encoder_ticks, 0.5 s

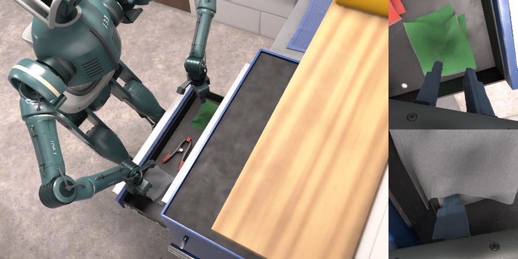R joints 61 45 -125 102 47 -47 -2, 288 -231 15, -1 -1 -100, 100 -9 0, 0. L joints 76 49 -118 117 61 -62 -44, 334 201 141, 1 0 -100, -84 54 -1, 29. Torso joints 357. Base. Camera 886 -516 1417, -34 38 -86, 86 49 -12
2745,2555,630,3212,2581,1510,2020,0,2915,2601,709,3377,2743,1345,1544,29,357,0,0,2048

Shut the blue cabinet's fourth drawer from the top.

2772,2586,631,3259,2585,1494,2010,15,2915,2601,709,3377,2743,1345,1544,29,357,0,0,2048
